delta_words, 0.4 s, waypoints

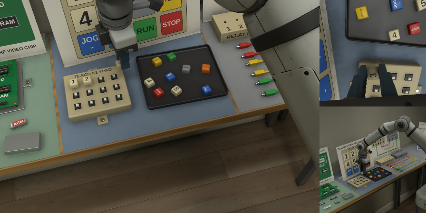R -98 616 568, 0 100 1, 39 1 -92, 19. Camera 685, -1 82 57, 100 2 0

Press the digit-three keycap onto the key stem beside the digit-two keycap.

R left 49 down 3 near 23 cw 8 close 19
